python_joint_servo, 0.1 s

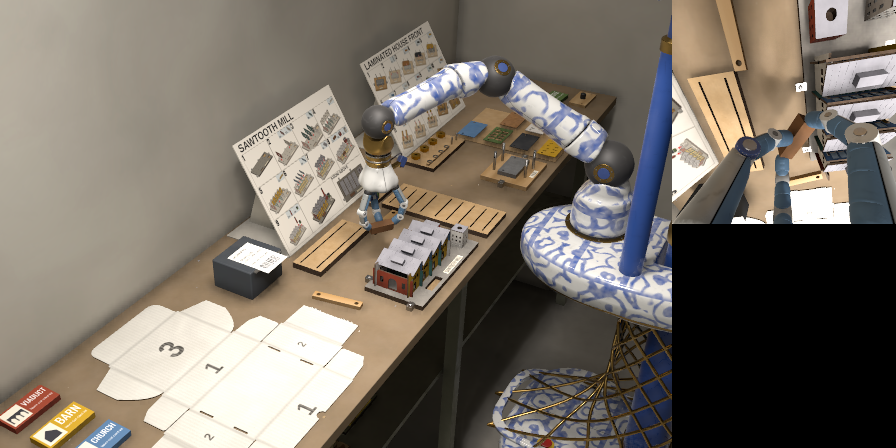R joints -3 55 65 75 -49 80 -75, 492 331 93, -2 -1 -100, -78 63 1, 35, tips 0 3 143, 33 16 146, -33 16 146. Torso joints 515. Base. Camera -356 1882 1180, 45 -72 -53, -85 -52 -1
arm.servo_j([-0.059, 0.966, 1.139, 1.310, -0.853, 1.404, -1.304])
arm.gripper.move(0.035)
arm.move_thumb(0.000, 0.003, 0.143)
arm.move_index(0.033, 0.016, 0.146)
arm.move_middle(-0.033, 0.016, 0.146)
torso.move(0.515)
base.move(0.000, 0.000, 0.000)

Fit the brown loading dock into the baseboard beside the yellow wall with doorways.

arm.servo_j([-0.059, 0.910, 1.142, 1.370, -0.832, 1.387, -1.097])
arm.gripper.move(0.020)
arm.move_thumb(0.000, 0.009, 0.139)
arm.move_index(0.017, 0.011, 0.141)
arm.move_middle(-0.017, 0.010, 0.141)
